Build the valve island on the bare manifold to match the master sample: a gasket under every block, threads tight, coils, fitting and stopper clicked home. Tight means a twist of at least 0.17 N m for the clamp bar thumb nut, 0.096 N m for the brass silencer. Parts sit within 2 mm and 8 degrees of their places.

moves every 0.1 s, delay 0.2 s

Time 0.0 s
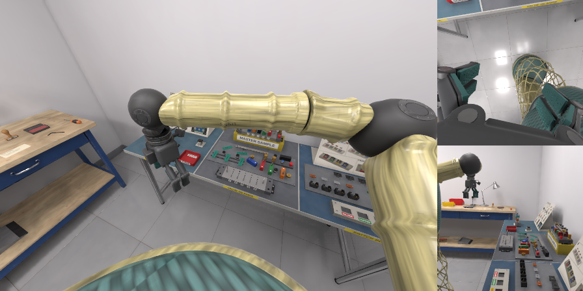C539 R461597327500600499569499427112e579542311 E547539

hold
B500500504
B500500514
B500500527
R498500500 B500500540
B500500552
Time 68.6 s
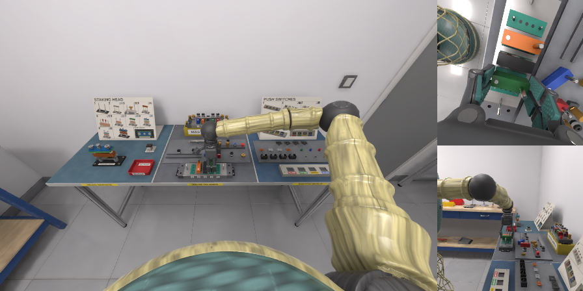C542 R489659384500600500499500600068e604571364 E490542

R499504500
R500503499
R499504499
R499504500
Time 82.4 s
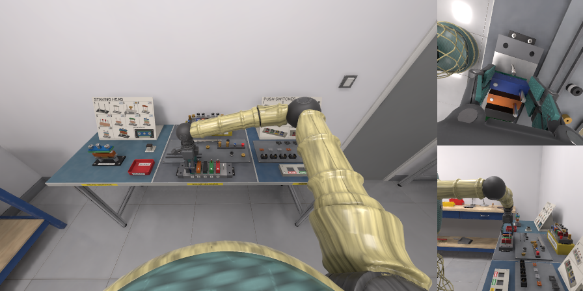C542 R461661383500600500499500600068e576571372 E490542

hold
R500500500501500500510
R500500500501500500508e501503500
hold
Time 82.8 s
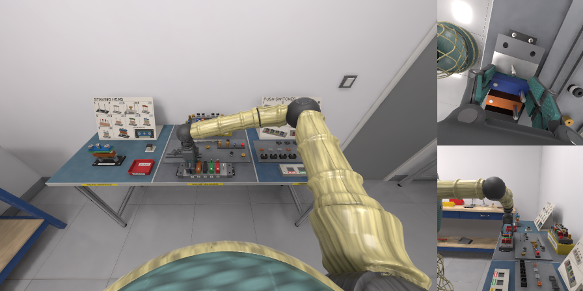C542 R461662383500600500499500600068e576572372 E490542

hold
R499495500
R499486499
R503475503500499500500e505487498
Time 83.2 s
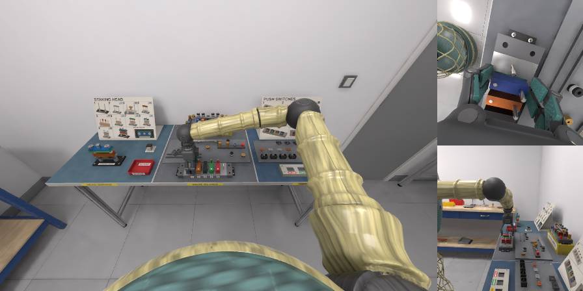C542 R461662383500600500499500600076e577573372 E490542

R509466510500497500500e512485496
R517468521500494500500e517486495
R525478533500490499500e519492495
R532489541499488499460e523497494
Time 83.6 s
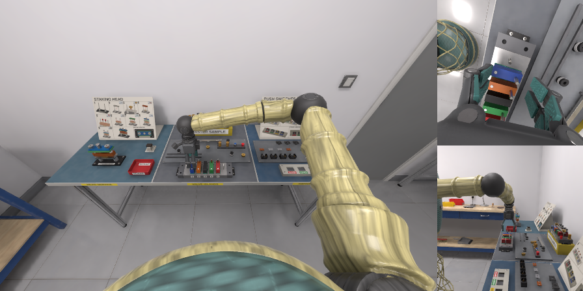C542 R463650387499600501496499600076e579567371 E490542

R534497543499487500460e522501494
R535499545500487500460e522505494
R534499544501487499500e518506495
R534501544501487499500e516504495
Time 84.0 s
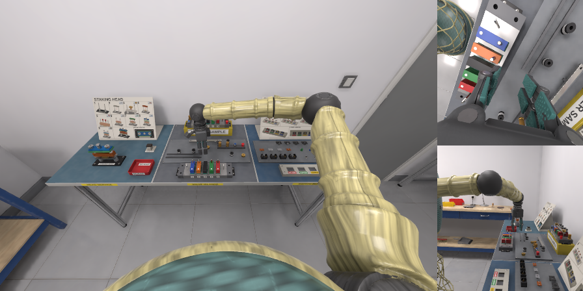C542 R477647404500600500478500597037e588566369 E490542

R534504543501487500500e513504496
R533508541500488500500e510506497
R529514537500489500500e506512499
R523519530501491499500
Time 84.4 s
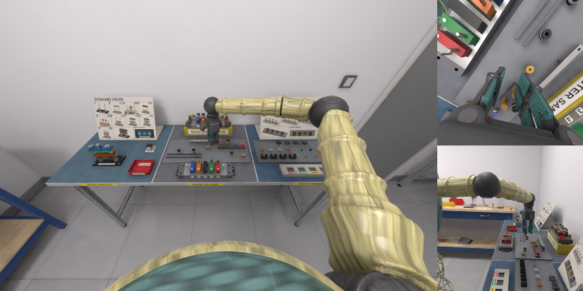C542 R492648423500600500459500591030e595568367 E490542

R513521518501495499500
R505517507501498500500
R501508501
hold
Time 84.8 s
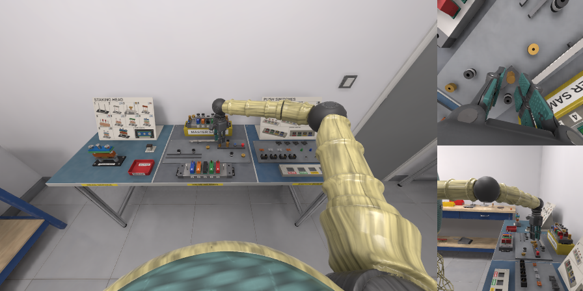C542 R500655434500600499450501586030e596573366 E490542

hold
R499500500
hold
R498500500
hold
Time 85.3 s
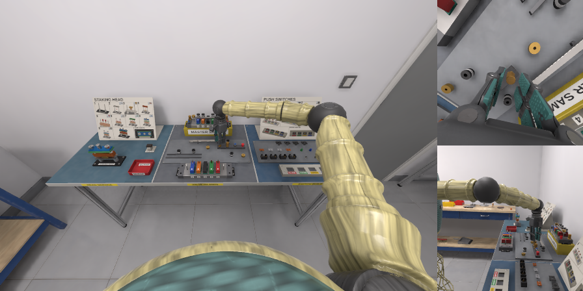C542 R501658434500600500449500586030e597574367 E490542

hold
hold
R500507500
R500514501e498508501
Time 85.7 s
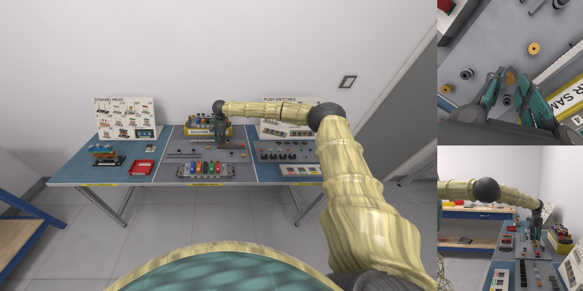C542 R500658434500600500449500586030e596574367 E490542

R499516501e498510501
R499512500e500508500
R500506499
R500502499
